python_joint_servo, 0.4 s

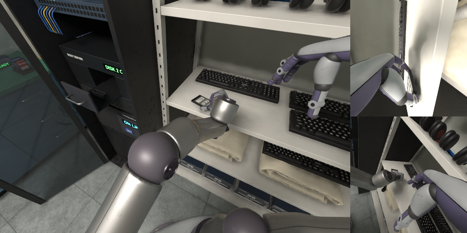R joints -39 -36 105 -43 94 35, 202 -401 298, 0 0 -100, 97 -23 0, 106, tips 16 -12 136, 28 115 137, 5 116 138, -18 116 134. L joints -61 69 72 -98 33 50, 492 -396 37, 72 16 -67, -30 95 -9, 35, tips 15 -10 137, 26 -91 138, 6 -32 78, -11 -28 70. Camera 44 -31 516, 64 -27 -72, -38 -92 0
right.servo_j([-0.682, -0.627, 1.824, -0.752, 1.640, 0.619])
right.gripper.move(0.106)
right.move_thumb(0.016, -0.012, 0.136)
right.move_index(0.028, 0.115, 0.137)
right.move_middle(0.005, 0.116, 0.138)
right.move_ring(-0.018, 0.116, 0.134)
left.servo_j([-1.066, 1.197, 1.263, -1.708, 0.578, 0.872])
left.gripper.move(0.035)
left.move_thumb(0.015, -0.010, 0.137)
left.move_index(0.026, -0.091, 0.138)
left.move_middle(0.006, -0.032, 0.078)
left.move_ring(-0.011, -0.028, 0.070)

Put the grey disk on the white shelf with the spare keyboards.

left.servo_j([-1.065, 1.197, 1.263, -1.708, 0.577, 0.873])
left.gripper.move(0.038)
left.move_thumb(0.015, -0.007, 0.137)
left.move_index(0.026, -0.093, 0.138)
left.move_middle(0.005, -0.031, 0.079)
